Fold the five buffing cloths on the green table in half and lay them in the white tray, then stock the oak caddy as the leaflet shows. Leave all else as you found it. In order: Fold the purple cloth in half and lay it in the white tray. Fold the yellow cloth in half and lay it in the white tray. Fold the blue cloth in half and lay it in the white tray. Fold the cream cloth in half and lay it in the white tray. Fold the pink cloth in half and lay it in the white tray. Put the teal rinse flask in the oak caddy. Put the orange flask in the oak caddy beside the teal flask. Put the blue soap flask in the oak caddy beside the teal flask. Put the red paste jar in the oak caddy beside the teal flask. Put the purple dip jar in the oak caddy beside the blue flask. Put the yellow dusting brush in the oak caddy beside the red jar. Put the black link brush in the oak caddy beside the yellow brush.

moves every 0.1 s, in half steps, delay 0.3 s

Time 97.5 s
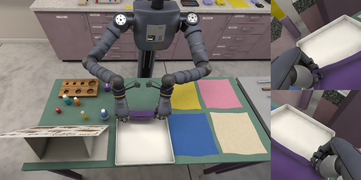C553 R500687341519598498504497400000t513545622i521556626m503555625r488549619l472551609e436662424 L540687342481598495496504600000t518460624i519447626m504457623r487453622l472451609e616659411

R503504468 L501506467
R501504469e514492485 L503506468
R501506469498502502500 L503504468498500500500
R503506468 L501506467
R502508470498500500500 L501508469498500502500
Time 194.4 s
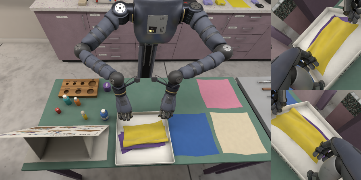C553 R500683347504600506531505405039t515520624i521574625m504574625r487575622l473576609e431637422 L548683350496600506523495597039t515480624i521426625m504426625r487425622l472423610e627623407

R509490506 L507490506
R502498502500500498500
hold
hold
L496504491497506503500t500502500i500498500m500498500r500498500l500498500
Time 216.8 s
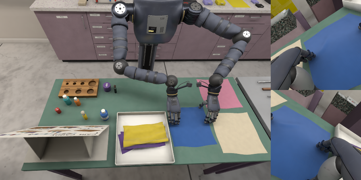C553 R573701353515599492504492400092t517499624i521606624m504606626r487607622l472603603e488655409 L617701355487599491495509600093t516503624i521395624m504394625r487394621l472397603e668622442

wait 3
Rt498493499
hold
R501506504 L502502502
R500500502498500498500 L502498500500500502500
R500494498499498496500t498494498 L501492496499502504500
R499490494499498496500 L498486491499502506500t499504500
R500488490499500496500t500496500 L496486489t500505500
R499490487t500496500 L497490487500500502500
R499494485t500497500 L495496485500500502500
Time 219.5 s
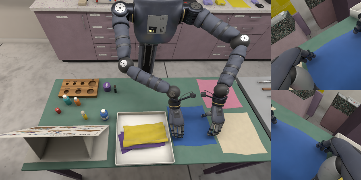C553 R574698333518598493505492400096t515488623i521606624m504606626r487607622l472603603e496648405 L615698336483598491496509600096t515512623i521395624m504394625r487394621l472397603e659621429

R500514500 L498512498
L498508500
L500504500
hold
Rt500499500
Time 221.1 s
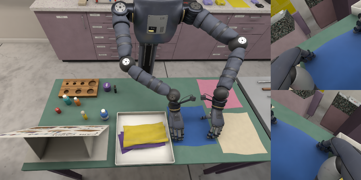C553 R574701330518598493505492400096t515483621i521606624m504606626r487607622l472603603e498644404 L615701333482598491496508600096t516515622i521395624m504394625r487394621l472397603e656622426

R500502490t500508503e507490495 L501502488
R501504488e509492498 L500502490t499496501
R501504486 L500504490
R501504488t499508502 L501504488
R499504487 L501504488
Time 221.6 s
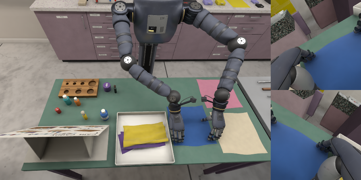C553 R574701327518598493505492400096t515486622i521606624m504606626r487607622l472603603e500640402 L615701330483598491496508600096t516512623i521395624m504394625r487394621l472397603e654622424

R499504487 L503502488t499498501
R499504487t499507502 L503502488
R501504488 L501502488
R500504490t499507502 L500502490
R500504492 Lt499497501
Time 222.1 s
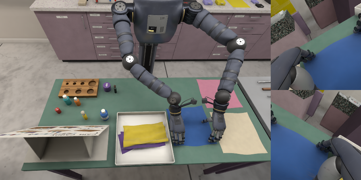C553 R574701325518598493505492400096t516488623i521606624m504606626r487607622l472603603e502639402 L615701327483598491496508600096t516512623i521395624m504394625r487394621l472397603e652622422

hold
hold
Lt499498501
hold
R498500498500500500500 L500500498502500500500
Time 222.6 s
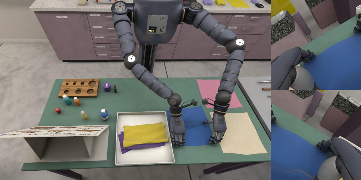C553 R574701323518598493505493400096t515488623i521606624m504606626r487607622l472603603e504639403 L615701326483598491496508600096t515512623i521395624m504394625r487394621l472397603e651622421

R498490498502500500500 L500490498504500501500
R500482498504500501500 L500480498504500499500
R502480502504500501500t500498500 L500478502504500499500t500502500
R500482508504500501500t500495499 L499482506504500501500
R497490512504500499500t500495499 L499490512504500501500t501502500
R498496518504500499500t500497499 L500496518504500501500
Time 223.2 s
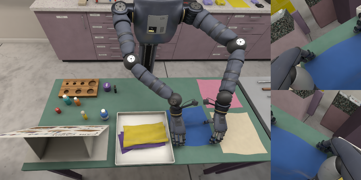C553 R574699323518598496505495400096t515494625i521606624m504606626r487607622l472603603e504638402 L615699326483598494496506600096t514510624i521395624m504394625r487394621l472397603e651621421

R498498528504500501500 L498498528504500501500
R498496536504500501500 L498496538504500499500
R498496545504500501500 L498496547504500499500e526486522
R498498547504500501500e468504497 L498496549e525486524
R498500545e472500498 L498498547502500500500
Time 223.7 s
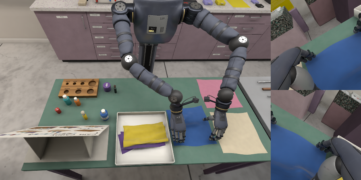C553 R574697327518598499505498400096t515488623i521606624m504606626r487607622l472603603e500637401 L615697330482598497496502600096t515512623i521395624m504394625r487394621l472397603e654619423

R497498540 L497500542504500501500
R499500534504500499500 L496502536
R498500526 L498500526
R499502516 L499500516
R500504508 L500504510
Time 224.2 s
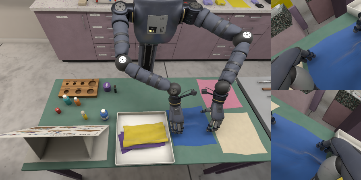C553 R573696339518598501504500400096t515488623i521606624m504606626r487607622l472603603e492639401 L614696343482598500495499600096t515512623i521395624m504394625r487394621l472397603e661616430

R501508506 L499508506
R499510504 L499510504
R499512504t500499500 L499514504
R499516504 L499516504
R502518502 L500516502
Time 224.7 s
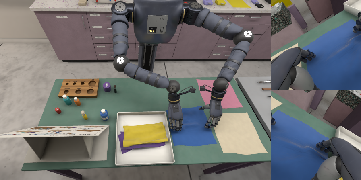C553 R573697344518598503504502400096t515489623i521606624m504606626r487607622l472603603e490640401 L614697347482598501496499600096t515512623i521395624m504394625r487394621l472397603e663617433

R502516502 L500514500
hold
hold
L500502500
hold
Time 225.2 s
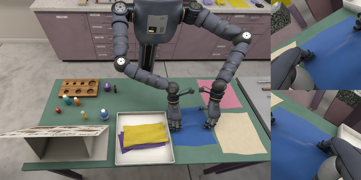C553 R573701344518598502504502400096t515488623i521606624m504606625r487607622l472603603e490642402 L614701348482598501496499600096t515512623i521395624m504394625r487394621l472397603e663619433

hold
hold
L500504500
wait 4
R498504502m501500500 L500504502
R499504504 L501504506
R499504506 L500502510
R500504508 L500502510
R500504510m500497501 L500502510m500503500
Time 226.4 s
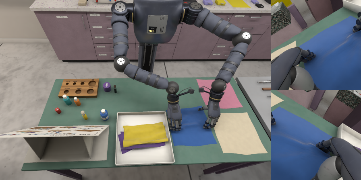C553 R573701345518598502504501400096t515488623i521606624m504607625r487607622l472603603e490643402 L614701348482598500495499600096t515512623i521395624m504393625r487394621l472397603e663619433

R500504510m499496501 L500502510
R500502508m499495501 L500502510m500505501
R498502508m499494501 L500502508
R498504508m499494501 L500502508
R498504508m499494501 L498502510m499505501
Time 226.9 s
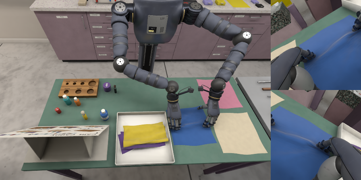C553 R573701346518598502504501400096t515488623i521606624m505610625r487607622l472603603e489643402 L614701350482598500496499600096t515512623i521395624m504392624r487394621l472397603e664619435

R500504510 L497502512
R500504510m500493502 L500502510
R498504510m500493502 L500502510m499505501
R498504510 L500502510
R500504510 L500504510
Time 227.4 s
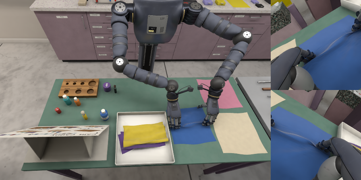C553 R573701348518598502504501400096t515488623i521606624m504608625r487607622l472603603e488644403 L614701353482598500496499600096t515512623i521395624m504393625r487394621l472397603e665619436

R500504510502500500500m499493501 L500504510m500505501
R500504510 L500504510
R498506508 L500502510m500506501
R498504508 L499502512
R498504508
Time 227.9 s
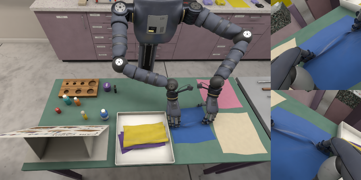C553 R573701350518598502504501400096t515488623i521606624m504607625r487607622l472603603e487644403 L614701355482598500496499600096t515512623i521395624m504393625r487394621l472397603e666620438

R498504508 L499504506
Re501494496
Lm500506502
hold
Rm500494501
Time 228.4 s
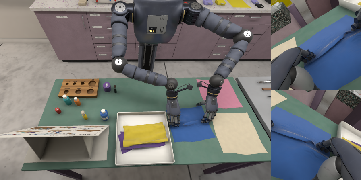C553 R573701351518598501505501400096t515488623i521606624m504606625r487607622l472603603e487645403 L614701357482598500496499600096t515512623i521395624m504393625r487394621l472397603e667620439

L500504502
Rt500501500m500497500r500497500l500499500 Li500503501m500504500r500502500l500501500
R500504500t500506502i500497501r500494500l500497502 Lt500498500i500501500m500505500l501500500
Rt500517504i500490503m500493501r500493500l500497502 L499502504t500496501i500503501m500506500r500504500l500501501
R500502500t500525504i500486504m500491501r500494500l499498501 Lt500495502i500506501m500505501r500509500l500504502
R500502498t500500499i500497500m500495500r500498500l499500500 Lt500496501i500504501m500505501r500504500l500502501
